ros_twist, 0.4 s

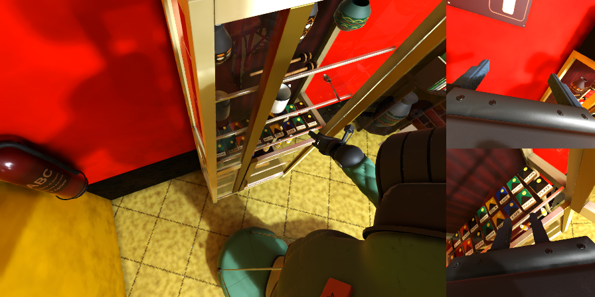R 104 -606 958, 44 -64 -63, -90 -36 -26, 34. L 808 97 1587, 45 -89 -7, -89 -46 6, 110. Camera 313 -54 1743, 15 -38 -91, -91 -41 2

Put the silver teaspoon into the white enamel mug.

right_twist: {linear: {x: -0.073, y: -0.070, z: 0.197}, angular: {x: -0.70, y: 0.05, z: 0.10}}
right_gripper: {position: 0.034}
left_twist: {linear: {x: -0.001, y: -0.001, z: 0.001}, angular: {x: 0.00, y: 0.00, z: 0.00}}
left_gripper: {position: 0.110}
